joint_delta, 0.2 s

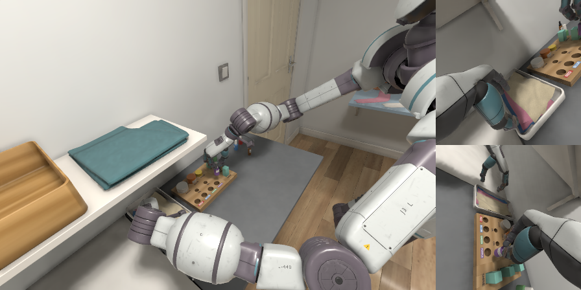R joints 71 20 -59 104 21 -82 28, 731 69 146, 16 -18 -97, 86 51 5, 4, tips 22 43 153, 30 65 154, 6 69 155. L joints 66 39 -29 64 82 -59 -48, 885 376 95, 15 -14 -98, -71 67 -20, 74, tips 21 -10 153, 30 -105 155, 5 -105 154. Torso joints 483. Base. Camera 474 752 755, 27 -78 -57, -96 -27 -9

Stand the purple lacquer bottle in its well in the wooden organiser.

R489490483477474521517496t500508498i500497499m500495498 L500500500502499500502501t500500500i500500500m500500500 B500500500
